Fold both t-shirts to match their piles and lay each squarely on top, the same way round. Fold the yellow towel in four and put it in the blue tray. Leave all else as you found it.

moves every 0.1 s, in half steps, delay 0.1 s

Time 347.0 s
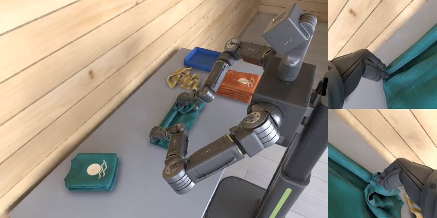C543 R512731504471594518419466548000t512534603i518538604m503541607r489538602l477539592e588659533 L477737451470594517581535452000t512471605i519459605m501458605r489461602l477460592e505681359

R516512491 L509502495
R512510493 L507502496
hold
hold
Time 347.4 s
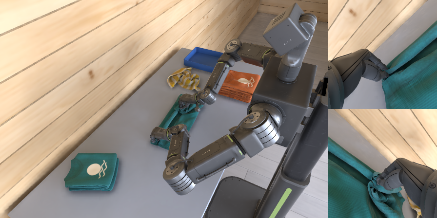C543 R514733503471594518419466548000t512534603i518538604m503541607r489538602l477539592e589661533 L478738450470594517581535452000t512471605i519459605m501458605r489461602l477460592e506682359

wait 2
R503498498t504528485l500501500 L503498498t505465482
R505498497t503519491i499493496m501495496r499505501l498506501e496492500 L505498497t503475489i498511495m502503498r499495501l498495501
R507496496t501500499i500509501m500508499r499513501l498515501 L507496496t501495497i499495500m502491500r499487501l498488501
Rt500486502i500517502m500517499r500519500l499520500 L507496496t500509499i500484500m501487500r500481500l499478501
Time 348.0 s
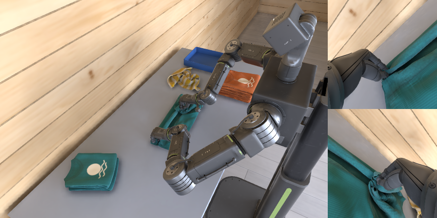C543 R514733503471594518419466548000t512534603i518539604m503542607r489539602l477541592e588661533 L479738450470594517581534452000t512471605i519458605m502458605r489460603l477459592e506682359

R505496497t500481502i499517501m500516499r500513500l501516499 L507496496t500512500i498482500m501486500r500487499l501484499
R505496497t500484501i499514500m500512499r501507499l501508499 L507496496t500514501i498484499m501488500r501494499
R507496496t500494500m500505500r501505499l501503499 L507496496t500506500i499493499m500494500r501495499l501497499
Ri500503500m500501500 L507498496i499499500m500498500
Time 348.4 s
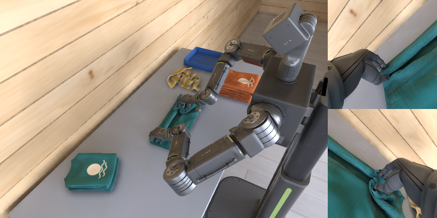C543 R515733502471594518419466548026t513520605i518557606m503559605r489556603l476560592e588660533 L479738450470594517581535452026t512480604i518441605m503442605r489444602l476440592e506682358

R507498496r500503500 L507498496r500497500
R507498496l500501500 L507498496
Li500501500
hold
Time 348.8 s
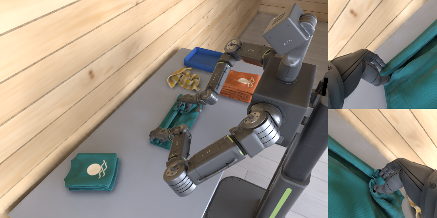C543 R516733502471594518419466548029t513519605i518560606m503560605r490560602l477561592e588661533 L480737449470594517581535452029t512481604i517440605m503440605r489440602l477438592e506682357

hold
hold
R503488501499500498500 L505482497498500497500
R504476500497500495500 L507468496495502491500e486474496
R506464499496500493500 L509454495493504488500e483464494
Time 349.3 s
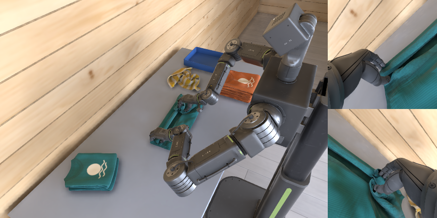C543 R516733501471594518419466548029t513519605i518560606m503560605r489560602l477562592e589660534 L481737449471594517581534452029t512481604i517440605m503440605r489440602l477438592e506682357

R507460496495500491500 L508452493490508487500e481458491
R508460493493500488500 L504452491489516486500
R506458490491500484500 L501452490487522487500
R505458485490500483500 L495454487486528485500
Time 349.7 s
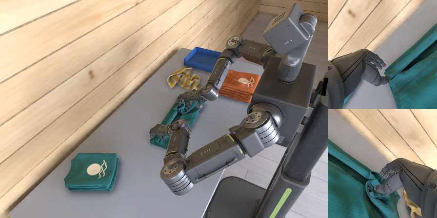C543 R517727501475596515418471549029t513519605i518560606m503560605r489560602l477562592e590656535 L482730448478597514581526448029t512482604i517440605m503440605r489440602l477438592e503676356

R507458480489500481500 L494454485486532485500
R509460476488500479500e491458501 L487458482486532485500
R507460473488500479500 L484460481486532485500
R507464468489498481500 L482466481486530485500
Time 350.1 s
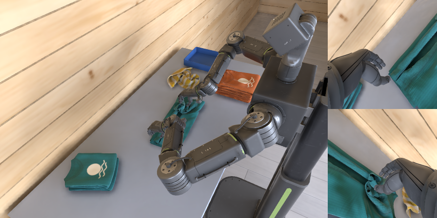C543 R518721498485598509415483550029t513519605i518560606m503560605r489560602l477562592e589650536 L481723445488599509573515433029t512482604i517440605m503440605r489440602l477438592e501667351

R507466465489498481500 L479470480487528487500
R506472466490500483500e481470491 L480476482490526487500e496472493
R508476470491500484500e480468489 L481482483491522489500e496470493
R506484478e483474491 L487488489e496478498
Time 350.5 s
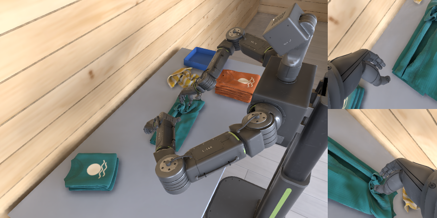C543 R519715493496600503414495551029t513519605i518560606m503560605r489560602l477562592e587645535 L478719442496600503562504422029t512482604i517440605m503440605r489440602l477438592e500660348

R505490488 L491492493498508497500
hold
hold
hold
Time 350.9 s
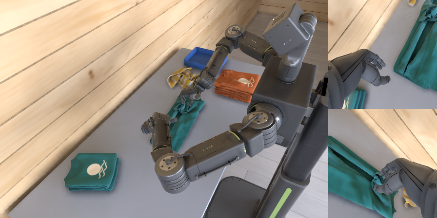C543 R520713490500600500414500551029t513519605i518560606m503560605r489560602l477562592e585642534 L476717441500600501557501418029t512482604i517440605m503440605r489440602l477438592e500657348

hold
B499498504
B498494514
L504498500 B496487529
B494480544
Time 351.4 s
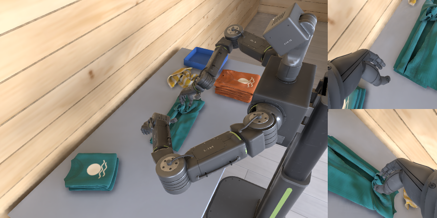C543 R519713489500600500413500549029t513519605i518560606m503560605r489560602l477562592e584642534 L476717439500600501558501419029t512482604i517440605m503440605r489440602l477438592e502657347

B492474556
B491471565
B491468571
B491467574
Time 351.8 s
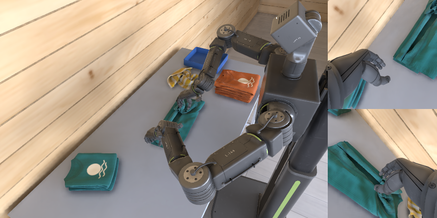C543 R516713481500600500406500535029t513519605i518560606m503560605r489560602l477562592e573642535 L482717425500600501570501428029t512482604i517440605m503440605r489440602l477438592e521657338

B491468572
B491470566
B492474557
B494479546
